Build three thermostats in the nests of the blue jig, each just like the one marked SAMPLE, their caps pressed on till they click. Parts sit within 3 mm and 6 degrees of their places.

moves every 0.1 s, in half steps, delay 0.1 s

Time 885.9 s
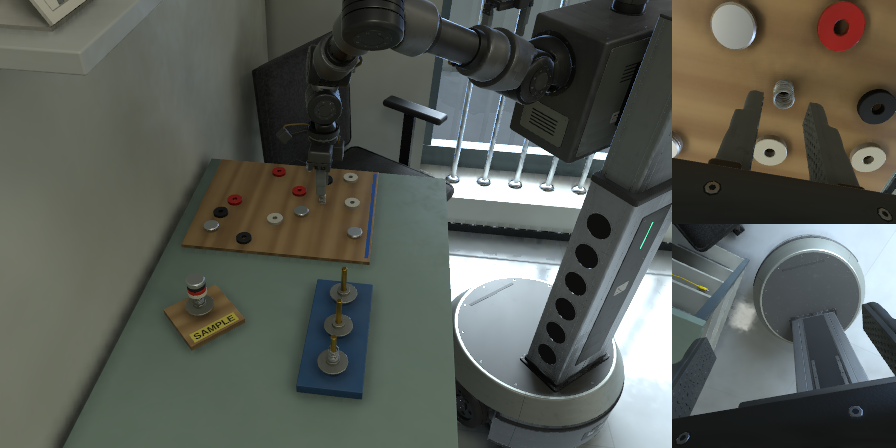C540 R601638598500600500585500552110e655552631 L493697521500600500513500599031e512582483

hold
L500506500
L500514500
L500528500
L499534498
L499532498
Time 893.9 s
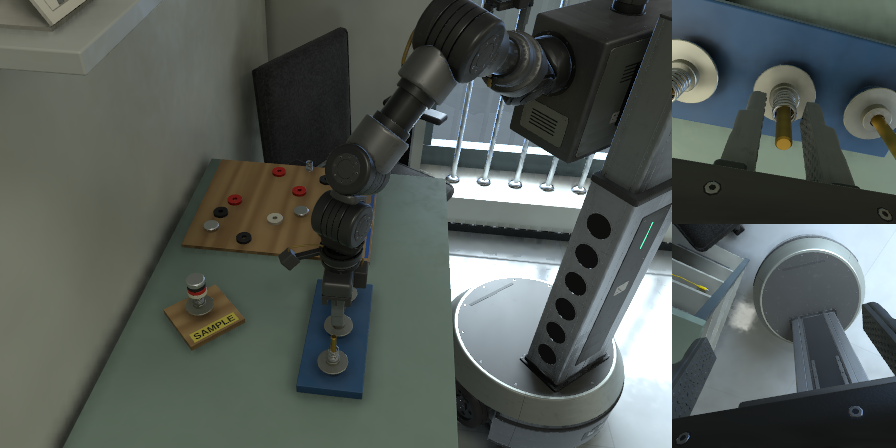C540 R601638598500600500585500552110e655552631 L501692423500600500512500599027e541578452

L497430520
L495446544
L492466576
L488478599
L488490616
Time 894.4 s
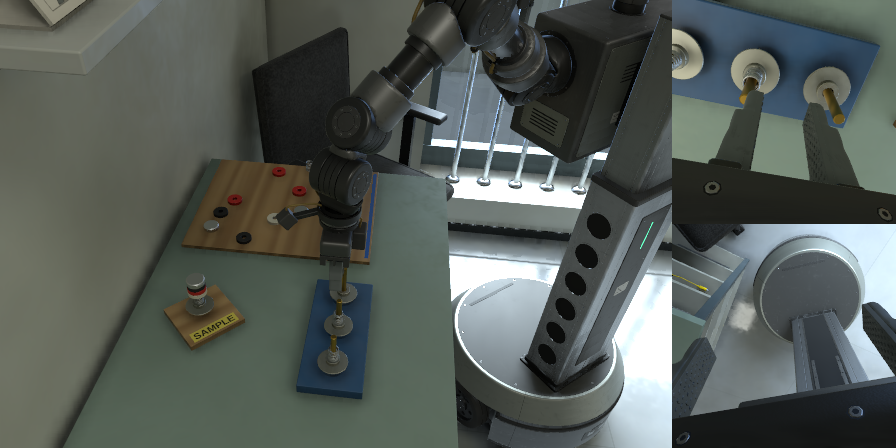C540 R601638598500600500585500552110e655552631 L498679439500600500512500599031e543566460

L486496618
L488502617
L488504616
L488506616
L486508616
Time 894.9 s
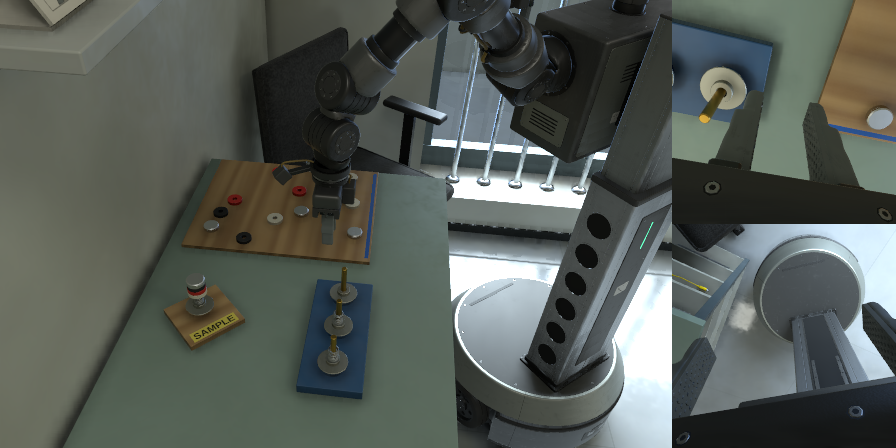C540 R601638598500600500585500552110e655552631 L495680465500600500512500599031e539562468

L486510618
L488512617
L488514617
L488514616
L486514616
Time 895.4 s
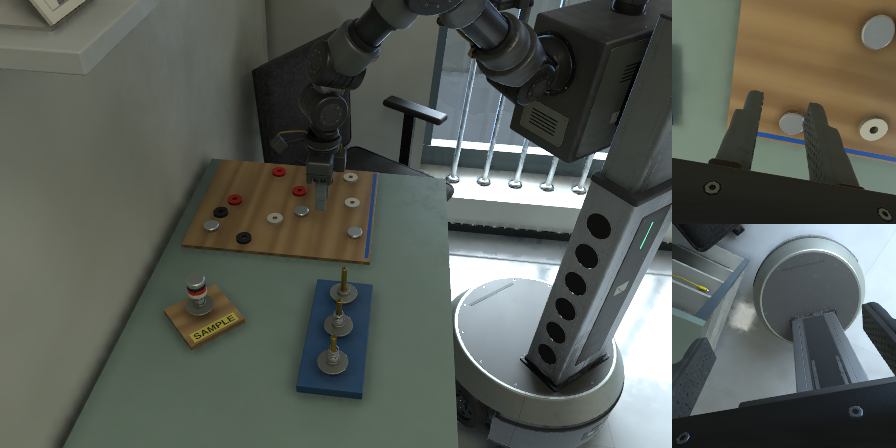C540 R601638598500600500585500552110e655552631 L492683494500600500512500599031e529564477

L488516616
L488518616
L488518616e448526560
L486520616e449526568
L486522616e451528576
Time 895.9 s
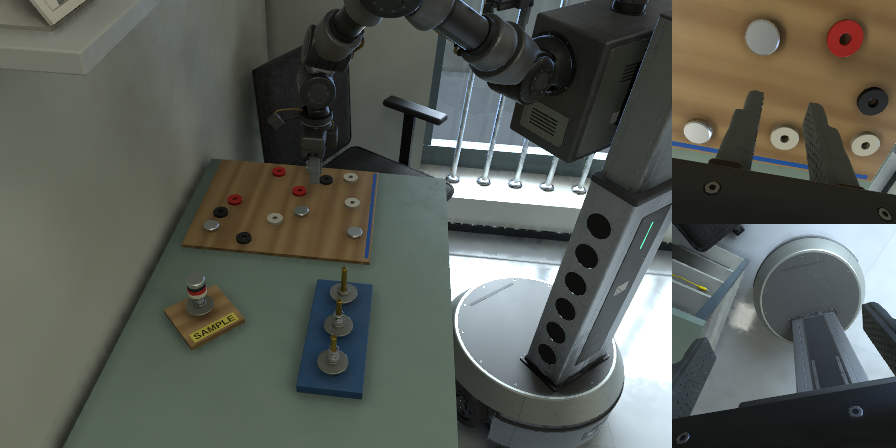C540 R601638598500600500585500552110e655552631 L488687523500600500512500599031e516570491

L487524614e457530580
L487526614e463528589
L489528609e468526591
L491530597
L493528567
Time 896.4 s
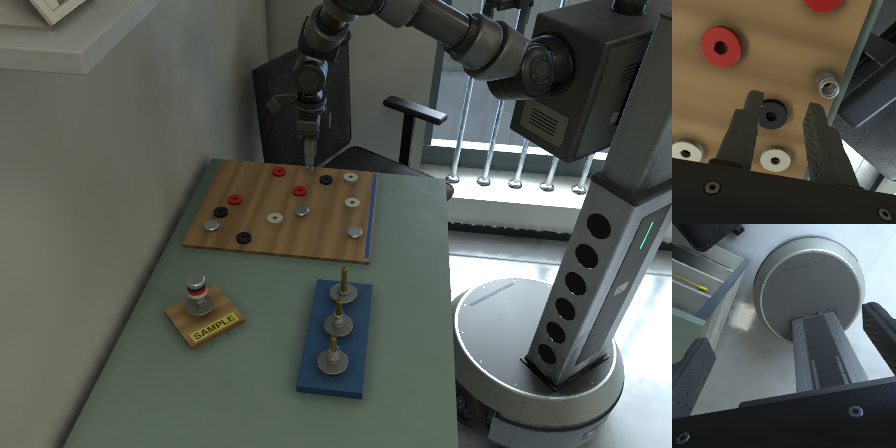C540 R601638598500600500585500552110e655552631 L485694549500600499512501599031e507578513

L495522538
L497512516
L500504504
hold
hold
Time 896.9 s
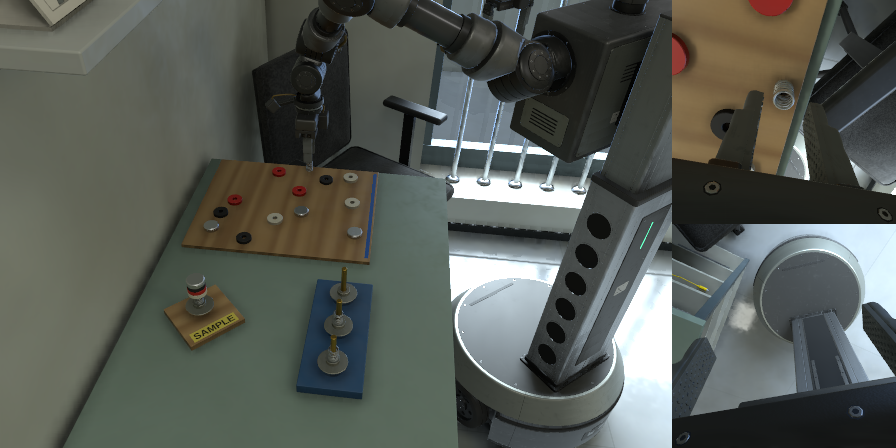C540 R601638598500600500585500552110e655552631 L484697554500600500512500599031e505580518

hold
L500506500
L500514500
L500526500
L500534500
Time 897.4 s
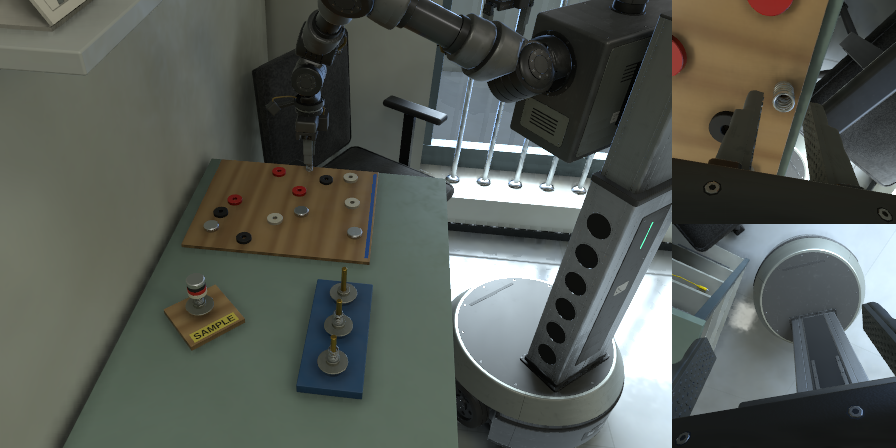C540 R601638598500600500585500552110e655552631 L484701555500600500512500599031e504582519

L502532499
L502522499
L500512500
L500506500
hold
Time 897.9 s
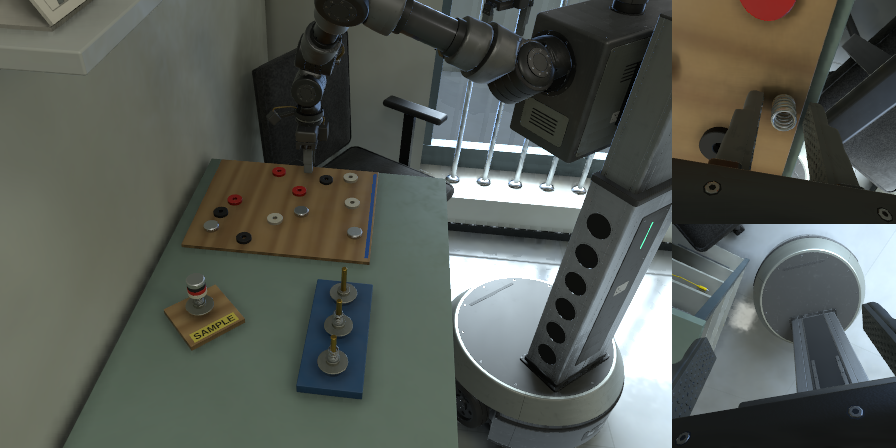C540 R601638598500600500585500552110e655552631 L484705554500600500512500599031e502586520

hold
L500498500501500502481
hold
L502500499500500500500
hold
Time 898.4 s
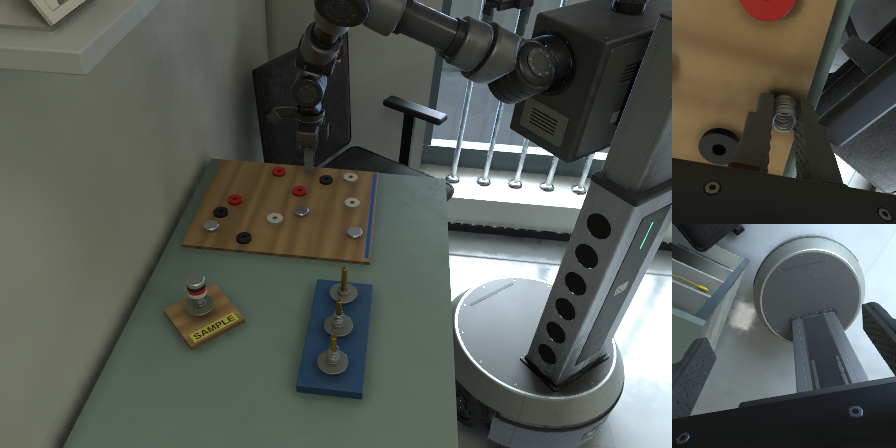C540 R601638598500600500585500552110e655552631 L485705554500600500512500599016e502586520

L500500500
L500500500500500500495
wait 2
L502492493
L503480480
L509468454
L513462427
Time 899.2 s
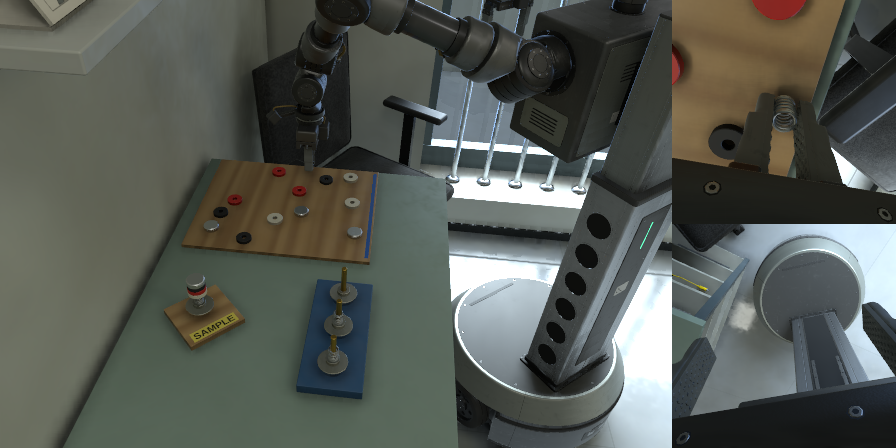C540 R601639598500600500585500552110e655552631 L485702550499600500512500599016e504583515

L516460406e528464410
L517462396
L517464391
L519466390
L518468389e553460429
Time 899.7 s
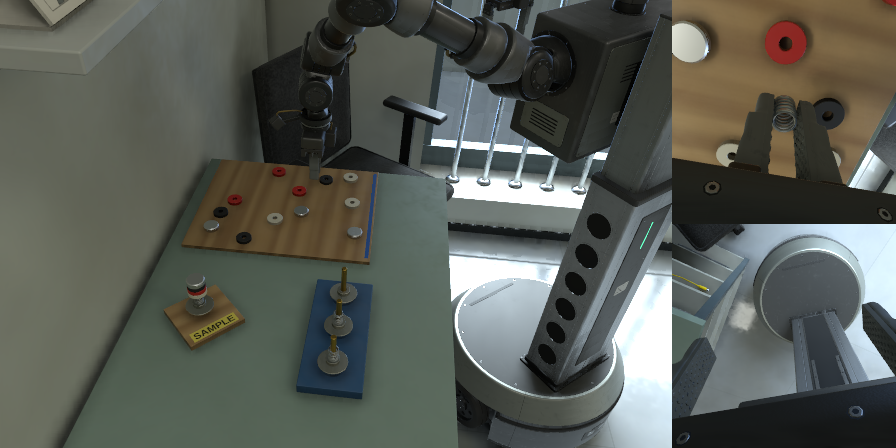C540 R601638598500600500585500552110e655552631 L489693525500600501512499599016e513575492

L518470389e555458441
L517470387
L518470389
L518472389
L517474387
